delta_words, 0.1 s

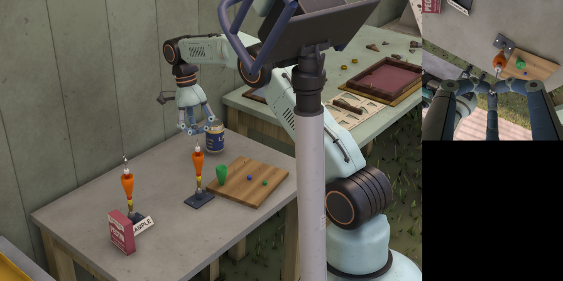R -56 868 1466, 18 95 -24, 70 5 72, 9, tips 0 -13 131, 11 6 132, -10 5 132. Base. Camera 1119, -1 52 85, 100 2 0

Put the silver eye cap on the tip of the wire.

R down 6 away 1 cw 2 close 9t500502499i496498498m503498498 B500500500
